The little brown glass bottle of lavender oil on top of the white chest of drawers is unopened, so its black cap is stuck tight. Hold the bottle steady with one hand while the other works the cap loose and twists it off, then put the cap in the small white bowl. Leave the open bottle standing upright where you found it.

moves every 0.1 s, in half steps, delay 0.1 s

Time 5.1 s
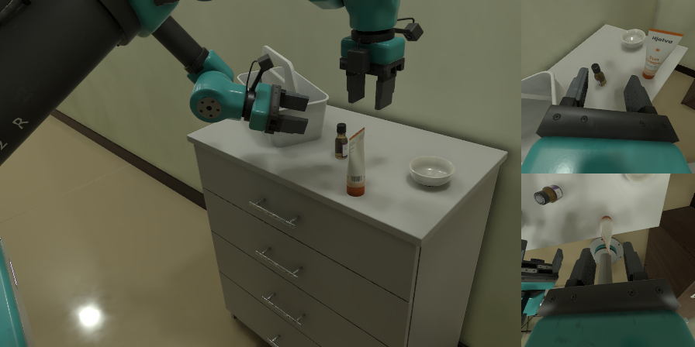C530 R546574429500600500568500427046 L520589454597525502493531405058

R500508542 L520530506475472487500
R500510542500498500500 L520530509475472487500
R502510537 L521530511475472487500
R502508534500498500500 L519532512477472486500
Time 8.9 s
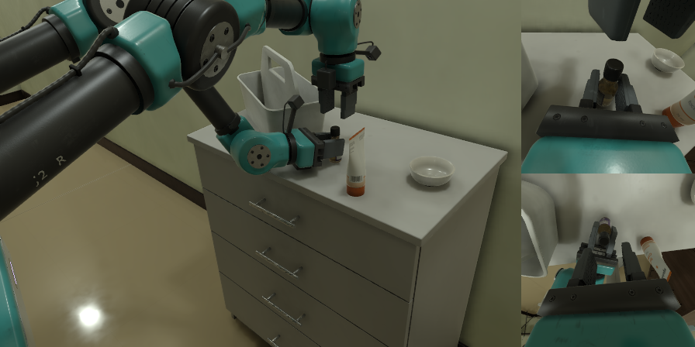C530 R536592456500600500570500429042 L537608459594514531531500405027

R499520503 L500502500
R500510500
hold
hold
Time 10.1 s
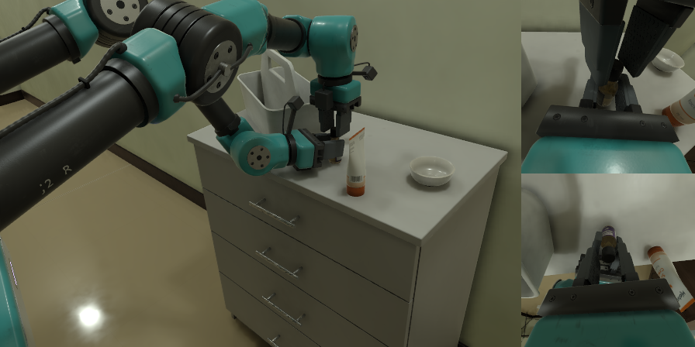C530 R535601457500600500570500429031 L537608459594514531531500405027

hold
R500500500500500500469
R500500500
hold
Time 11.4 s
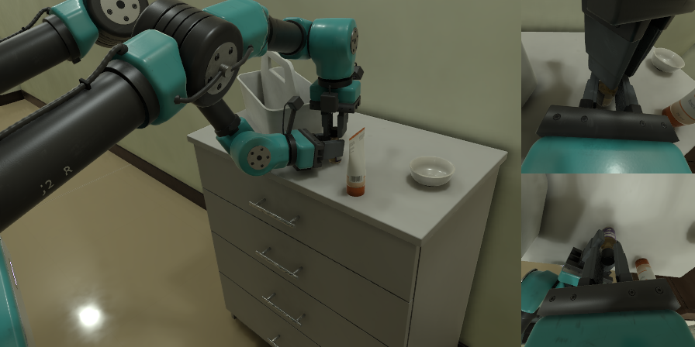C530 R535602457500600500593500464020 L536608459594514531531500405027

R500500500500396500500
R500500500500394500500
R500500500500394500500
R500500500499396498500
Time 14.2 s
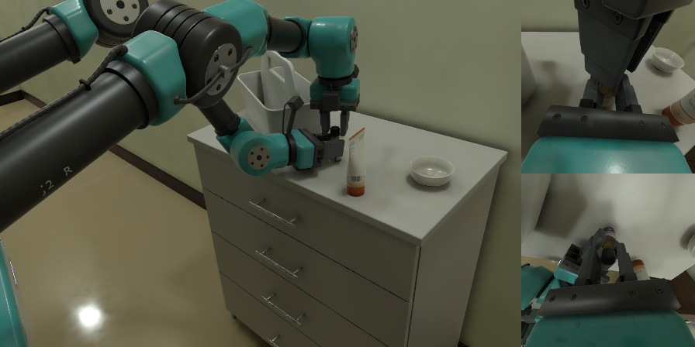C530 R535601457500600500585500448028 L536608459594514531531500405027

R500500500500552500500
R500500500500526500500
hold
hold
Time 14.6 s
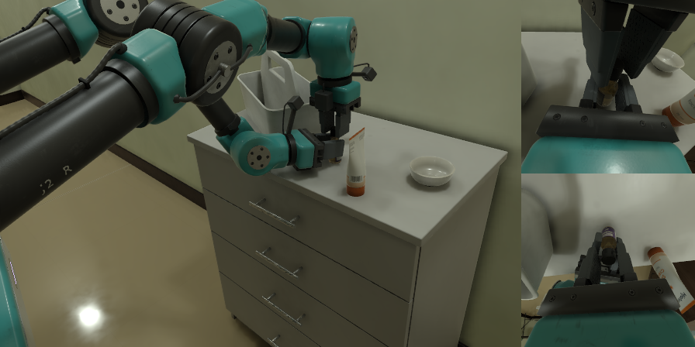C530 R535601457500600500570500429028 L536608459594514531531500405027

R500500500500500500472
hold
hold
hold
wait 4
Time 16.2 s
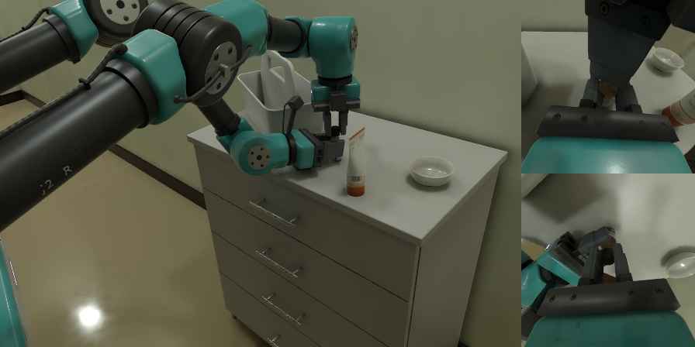C530 R535601457500600500598500520020 L537608459594514531531500405027

R500500500500394500500
R500500500499394498500
R502500499499392498500
R502498499500394500500
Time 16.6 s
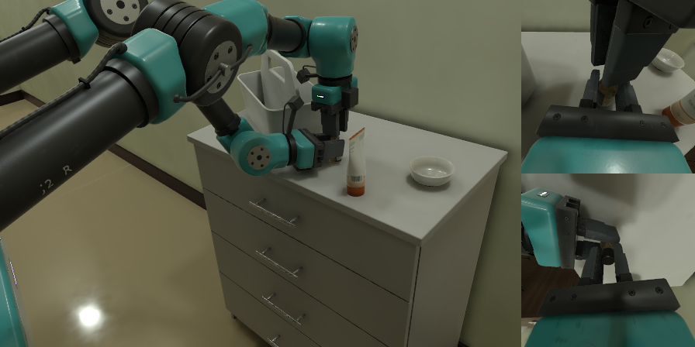C530 R535601457500600500562500578020 L537608459594514531531500405027

R502498499500396500500
R501498502499404498500
R501494502500430500500
R500492500500458500500
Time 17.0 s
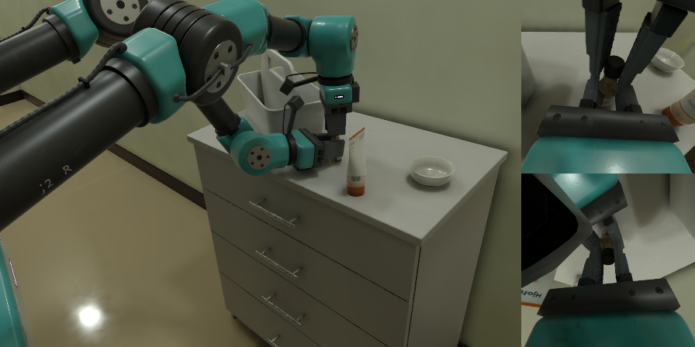C530 R535600457500600500484500599020 L537608459594514531531500405027

R500494500500482500500
hold
hold
R500494500
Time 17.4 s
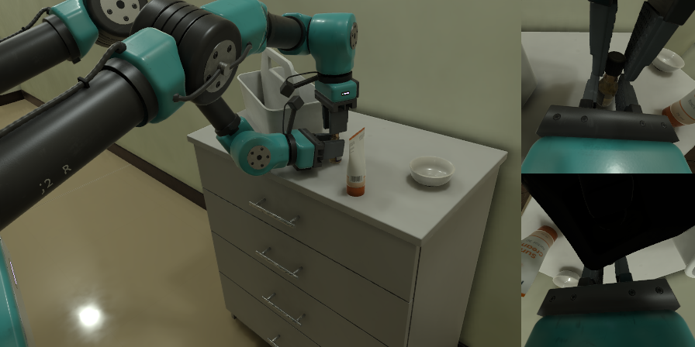C530 R535599457500600500472500596020 L537608459594514531531500405027

R500486500
R500478500
R502476499
R510478494502500499500
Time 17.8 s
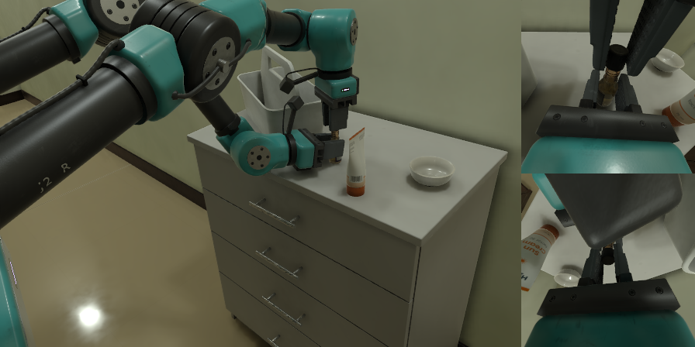C530 R535596457500600500472500596020 L536608459594514531531500405027

R522484486503500498500
R543488471504500495500
R563490457504500495500
R573498450506500494500
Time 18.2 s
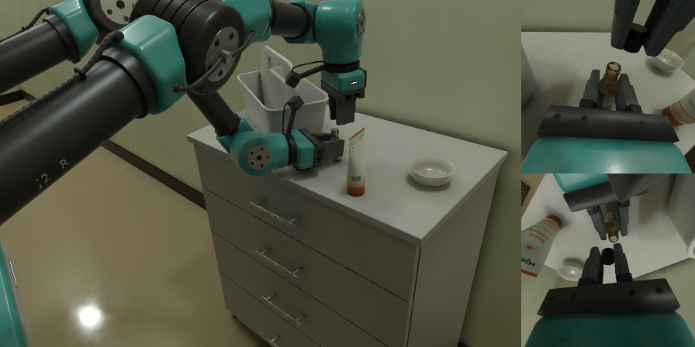C530 R542593452502600502472499596020 L536608459594514531531500405027

R576512448505500492500
R576520448505500492500 L502498503
R574528449506500494500 L506496506
R573532450506500494500 L512496512
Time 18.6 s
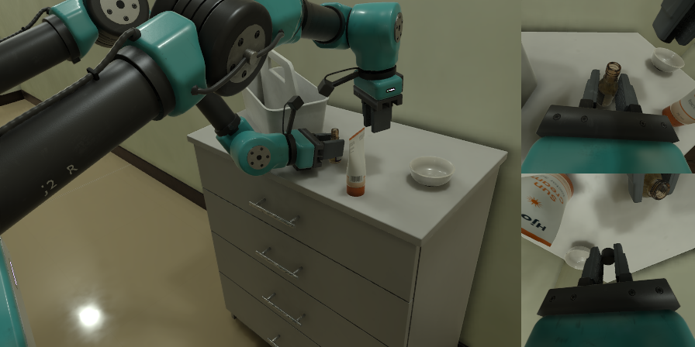C530 R558595441507600506472496596020 L537608459594514531531500405027

R572536453505500492500 L515496517
R564534458505500492500 L515500517
R553528465505500492500 L513502513
R540520473 L508504509
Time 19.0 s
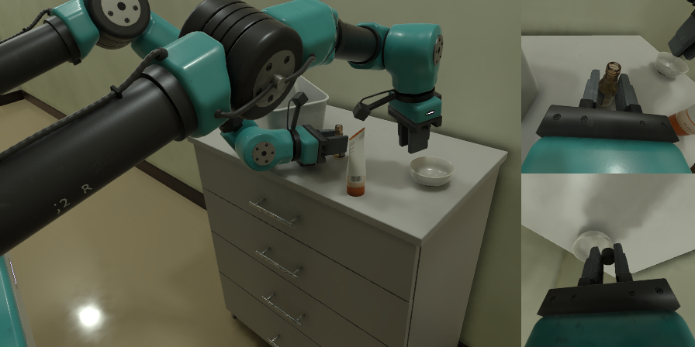C530 R573603432512599510472494596020 L540608463594514531531500405027

R524514485 L503504505
R510506494502500499500 L501504502
hold
hold
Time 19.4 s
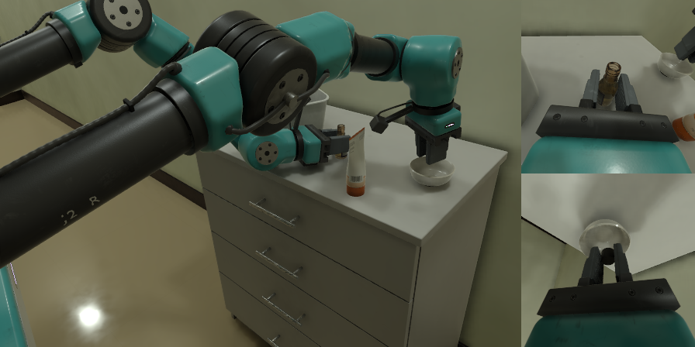C530 R578605429514598511472493596020 L541608463594514531531500405027

hold
R501512497
R504524495
R504534495
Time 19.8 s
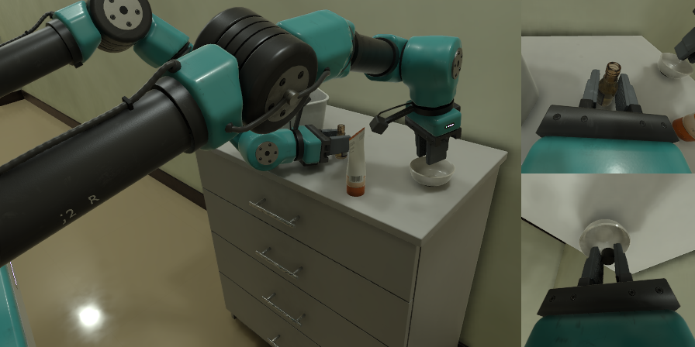C530 R578607428513598511472493596020 L541608463594514531531500405027

R501538497
R501534497
R501526497
R500518500
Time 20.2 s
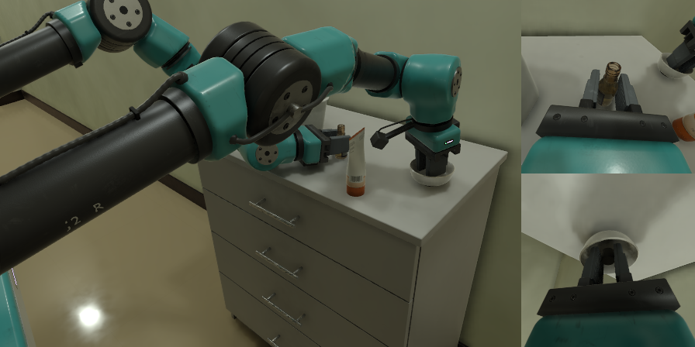C530 R578613428513598511472493596020 L541608463594514531531500405027

R500512500
hold
hold
R500502500
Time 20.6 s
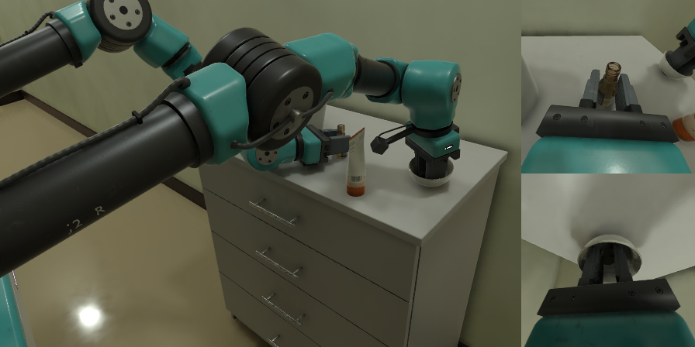C530 R578615428513598511472493596020 L541608463594514531531500405027

R500500500500500500510 L500500500500500500518
R500500500500500500504
hold
hold
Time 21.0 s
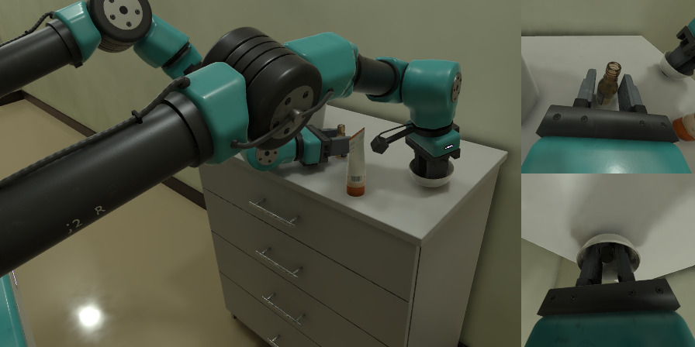C530 R578615428513598511472493596024 L541608463594514531531500405042

R500500500
R500494500 L492498498
R497484499 L482496494
R495466496 L466490490
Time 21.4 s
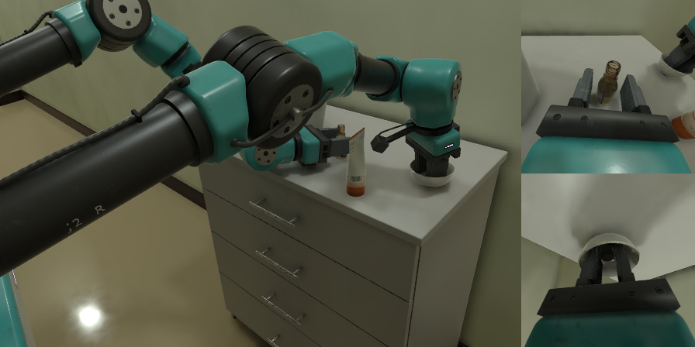C530 R578614428513598511472493596024 L539608463594514531531500405045

R494448494500500500522 L451482486
R491434494 L442468482
R490430492 L438460480
R490426492 L439454481
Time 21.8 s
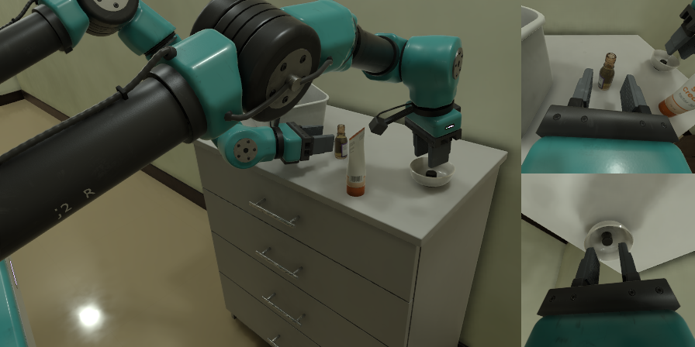C530 R576603426513598511472493596037 L528603459594514531531500405045

R490430492 L445454483
R491446494 L458462486
R495466496 L473474491
R497484499 L488488496
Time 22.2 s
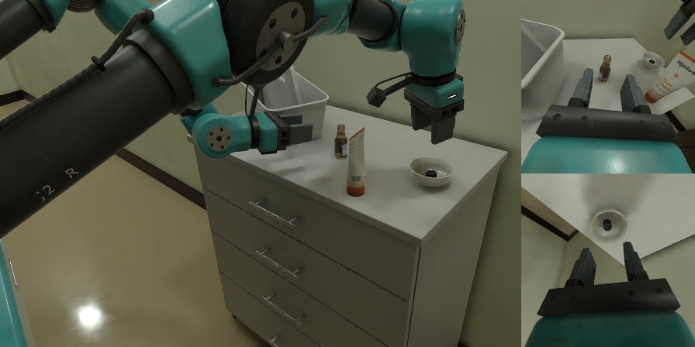C530 R575589425513598511472493596046 L517594456594514531531500405045

hold
hold
hold
hold
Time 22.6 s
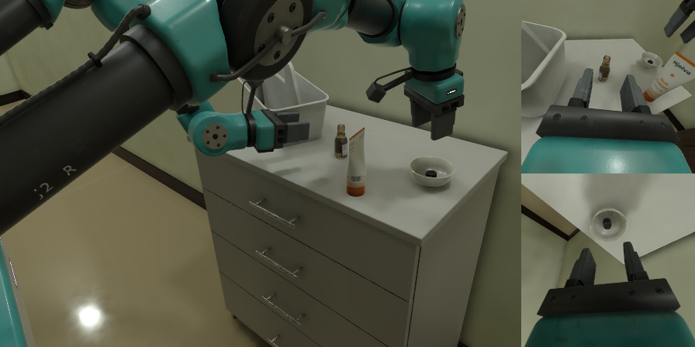C530 R574588425513598511472493596046 L517594456594514531531500405045

hold
hold
hold
hold
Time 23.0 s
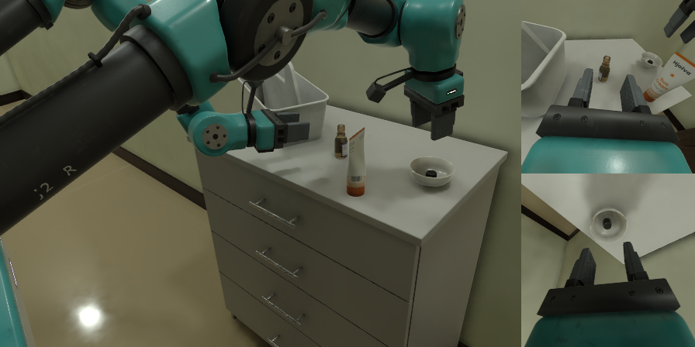C530 R574588425513598511472493596046 L517594456594514531531500405045

done
